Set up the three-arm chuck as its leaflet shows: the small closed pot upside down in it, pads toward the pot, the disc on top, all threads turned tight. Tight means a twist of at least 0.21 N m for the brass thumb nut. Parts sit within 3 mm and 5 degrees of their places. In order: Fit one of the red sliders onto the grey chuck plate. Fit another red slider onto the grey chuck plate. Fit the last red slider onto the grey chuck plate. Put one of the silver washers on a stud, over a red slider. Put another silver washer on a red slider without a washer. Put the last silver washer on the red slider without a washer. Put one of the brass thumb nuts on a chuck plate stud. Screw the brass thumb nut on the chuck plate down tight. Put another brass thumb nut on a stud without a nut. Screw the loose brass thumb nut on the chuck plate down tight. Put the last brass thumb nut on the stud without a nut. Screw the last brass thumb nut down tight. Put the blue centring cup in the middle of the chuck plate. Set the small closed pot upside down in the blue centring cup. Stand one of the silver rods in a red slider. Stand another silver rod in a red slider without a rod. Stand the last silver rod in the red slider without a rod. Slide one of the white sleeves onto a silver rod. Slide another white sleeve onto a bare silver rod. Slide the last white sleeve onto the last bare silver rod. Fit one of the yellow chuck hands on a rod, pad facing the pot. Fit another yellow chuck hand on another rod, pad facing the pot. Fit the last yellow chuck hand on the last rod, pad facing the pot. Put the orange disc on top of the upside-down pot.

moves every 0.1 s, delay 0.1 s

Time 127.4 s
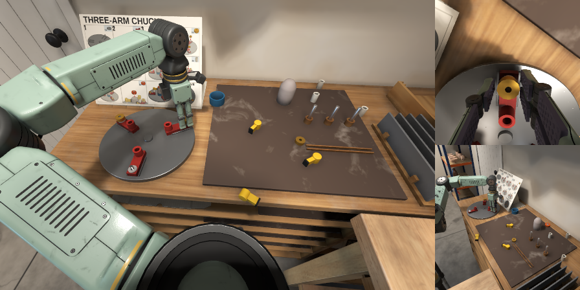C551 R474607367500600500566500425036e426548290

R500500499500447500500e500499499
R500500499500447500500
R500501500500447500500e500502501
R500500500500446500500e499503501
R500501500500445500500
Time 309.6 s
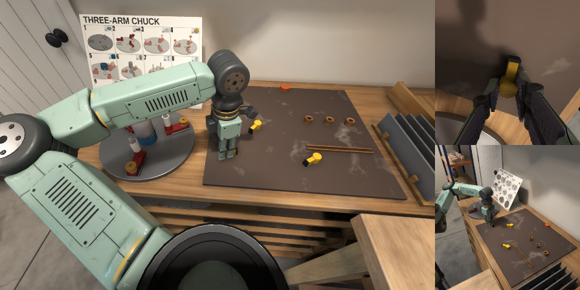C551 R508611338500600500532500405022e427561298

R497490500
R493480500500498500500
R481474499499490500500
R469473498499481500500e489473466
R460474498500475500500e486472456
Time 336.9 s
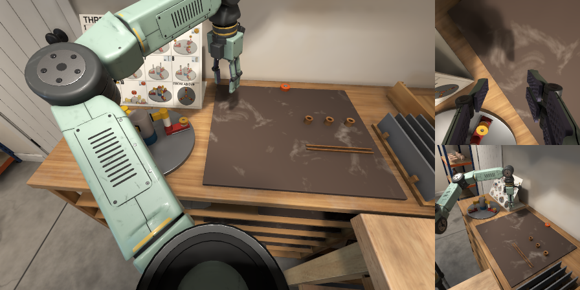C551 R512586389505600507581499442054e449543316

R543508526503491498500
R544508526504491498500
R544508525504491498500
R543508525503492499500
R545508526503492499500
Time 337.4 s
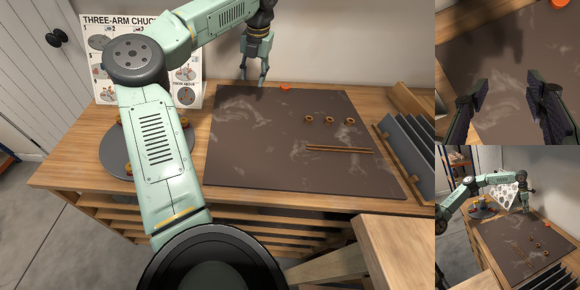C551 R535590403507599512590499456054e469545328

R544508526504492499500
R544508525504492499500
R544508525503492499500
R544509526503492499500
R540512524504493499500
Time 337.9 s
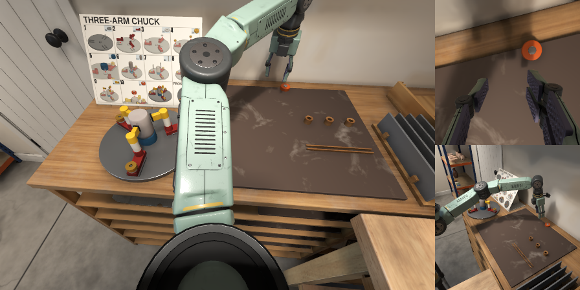C551 R560594416506598517595499470054e497549336

R536515521503494499500
R522516514502496500500
R510516507
R502509504
R501503502501500500500
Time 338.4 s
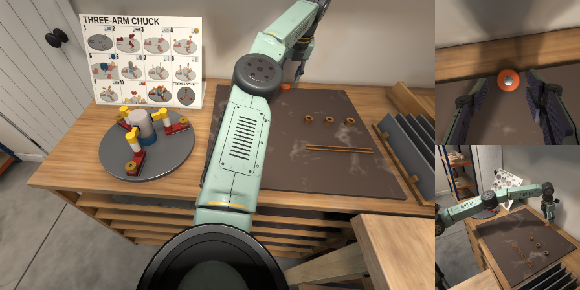C551 R573602424505598520597500478054e522556336

hold
hold
R500511499
R500520498
R500521498
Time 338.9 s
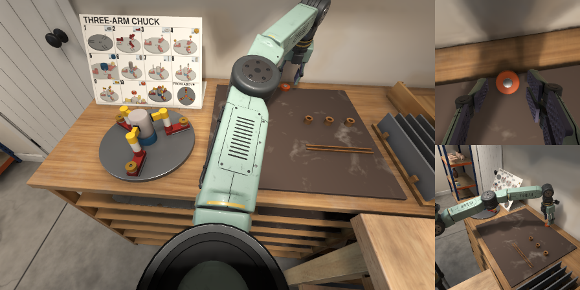C551 R573606424505598521597500478054e519558337

R500516499
R501509499
hold
hold
R499500500500500500476
hold
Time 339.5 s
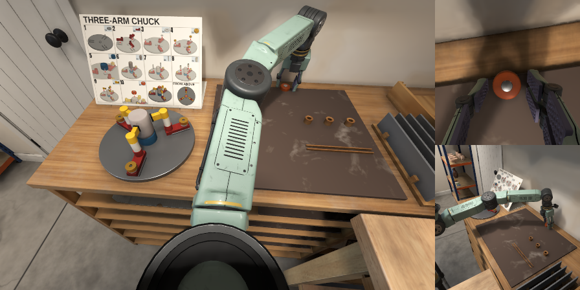C551 R573611423505598521597500478054e517560338

hold
hold
hold
hold
hold
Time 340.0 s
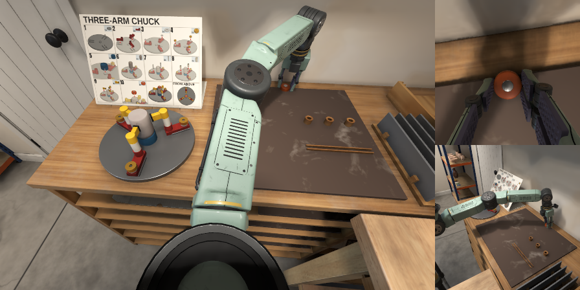C551 R573611423505598521597500478037e517560338

hold
R500500500500500500490
hold
hold
hold
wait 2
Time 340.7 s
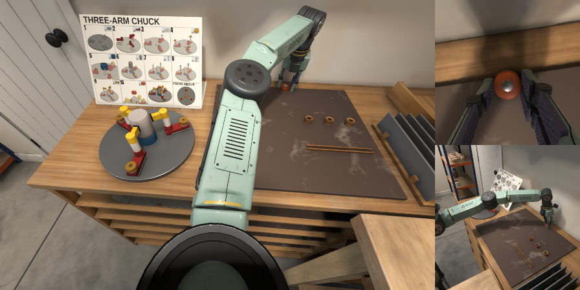C551 R573611423505598521597500478037e517560338

hold
R497489498
R491479495
R477476488
R465481480500501500500
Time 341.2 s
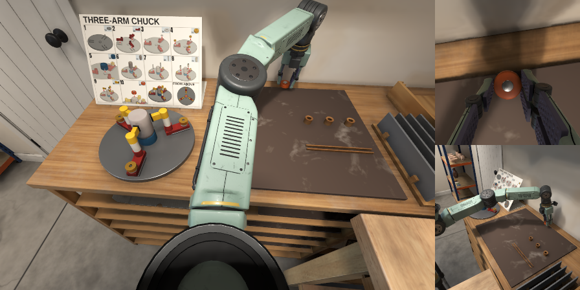C551 R570605422505598521597500478037e514557338

R457486477
R456489476
R455490475498501500500
R456491474
R454490474499501500500
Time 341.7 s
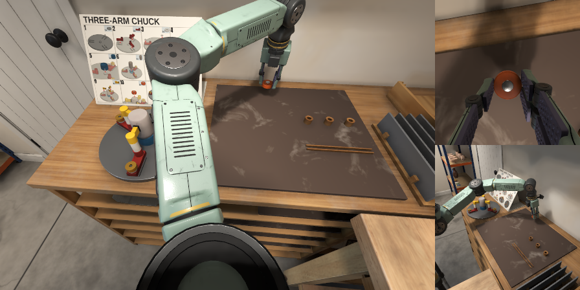C551 R547598409505598522597500476037e483548334

R455490475
R455490476499501500500e455506481
R455490475499502500500e456510480
R455491476
R456490476499501500500
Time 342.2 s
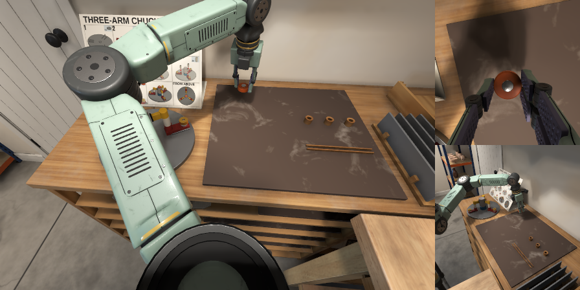C551 R523593395506597522596500474037e456547322

R456490475
R455491475499501500500
R454491475
R455490475499501500500
R456490476499502500500
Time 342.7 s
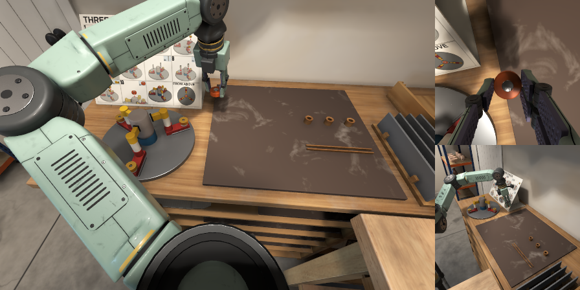C551 R499587381507597522596500472037e437546304

R455490476
R454490475
R455490475499501500500
R456490476
R455490476499501501500
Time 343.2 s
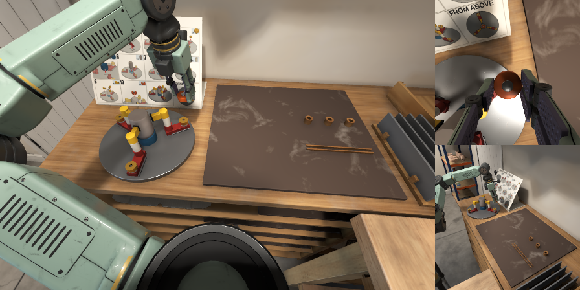C551 R475582368507598521595499470037e424547284

R455491475e488501463
R456491475499501500500e490502464
R458494477e492504467
R463499480e493508472
R474507486
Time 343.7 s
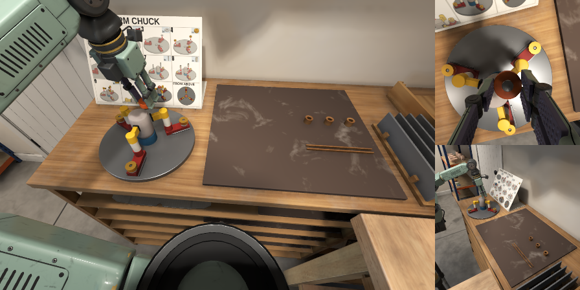C551 R451578355507598520595499469037e417549264

R486511493
R496509498500501501500
hold
R500500500500500500500
hold
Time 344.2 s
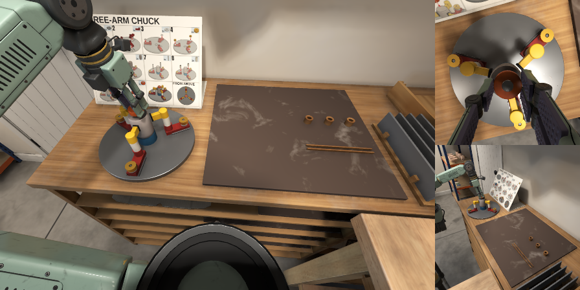C551 R446581352507598520595500468037e416553259

hold
R499503500
R499505501
R499507501
R500506500
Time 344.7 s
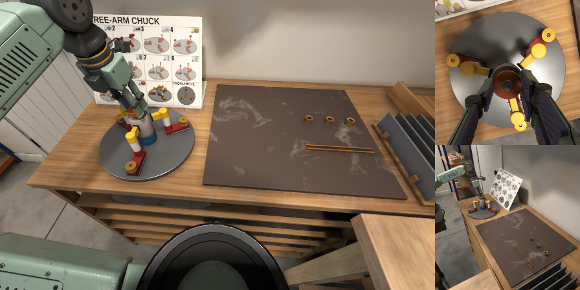C551 R446583352507598520595500468037e415554259

hold
R500501500
hold
hold
R500500500500500500512
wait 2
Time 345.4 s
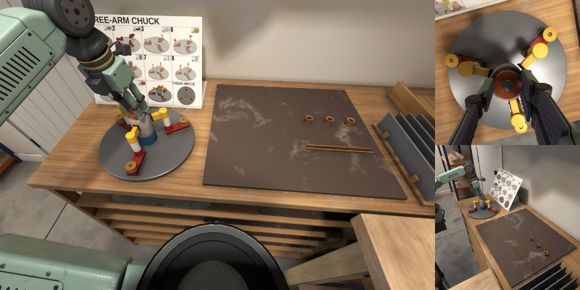C551 R446584352507598520595500468038e415554258

hold
hold
hold
R500490500
R501478500500500500526
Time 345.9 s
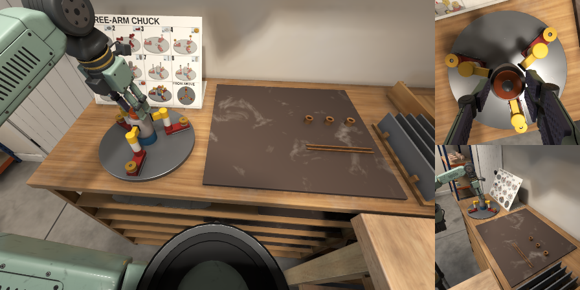C551 R446583352507598520595500468049e415554258

R502467497502500501500
R504461493504500503500
R507463486505500503500
R510467482506500503500
R509475484505500503500
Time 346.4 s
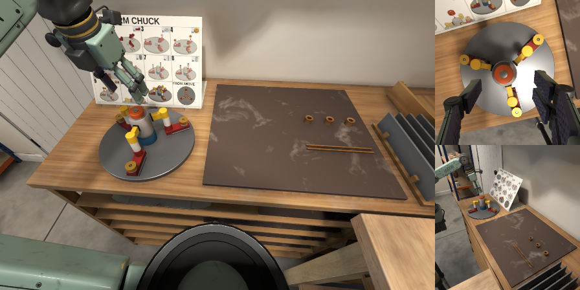C551 R448565347504596526595505468075e418546256

R506484489
R503493495
R501498499500500500500
hold
hold
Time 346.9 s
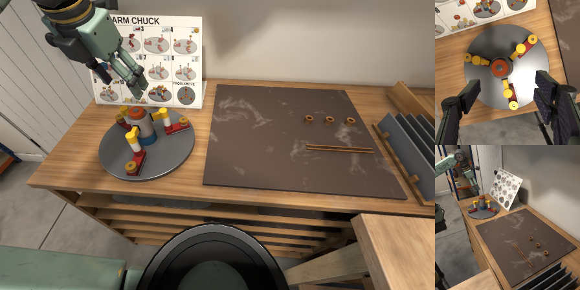C551 R450559343501595530594509468075e419543252

hold
hold
hold
hold
hold
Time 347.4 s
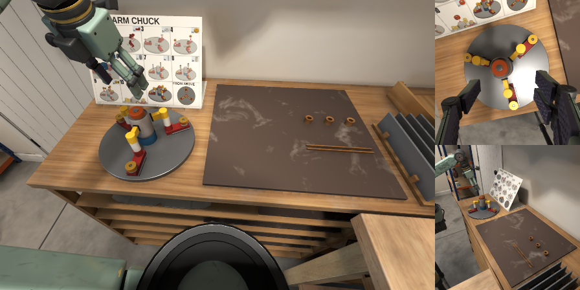C551 R450559343501595530594508468075e419543252

hold
hold
hold
hold
hold
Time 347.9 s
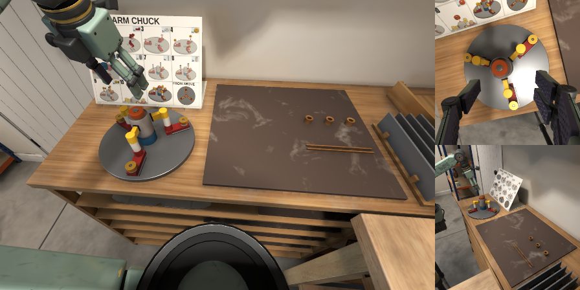C551 R450559343501595530594508468075e419543252

done
